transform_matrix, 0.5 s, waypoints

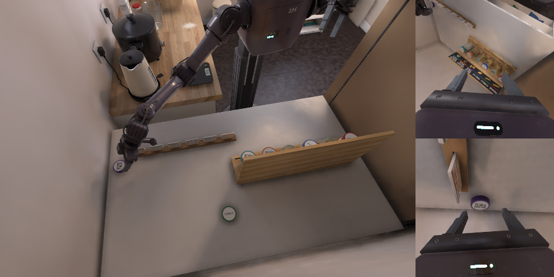R 434 -824 66, 8 -59 -80, 99 13 0, 80. L 332 65 412, 47 -45 -76, -9 84 -54, 80. Base. Camera 884 -531 862, -49 10 -87, 28 96 -4
right matrix: -0.108 0.991 0.080 0.434 0.797 0.134 -0.589 -0.824 -0.594 0.000 -0.804 0.066; gripper: 0.080
left matrix: -0.881 -0.089 0.466 0.332 -0.321 0.835 -0.447 0.065 -0.349 -0.543 -0.764 0.412; gripper: 0.080
base: 0.000 0.000 0.000

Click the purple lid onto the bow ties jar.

right matrix: -0.086 0.995 0.054 0.423 0.817 0.101 -0.568 -0.843 -0.570 -0.004 -0.821 0.059
left matrix: -0.881 -0.090 0.464 0.333 -0.322 0.834 -0.448 0.065 -0.347 -0.544 -0.764 0.412
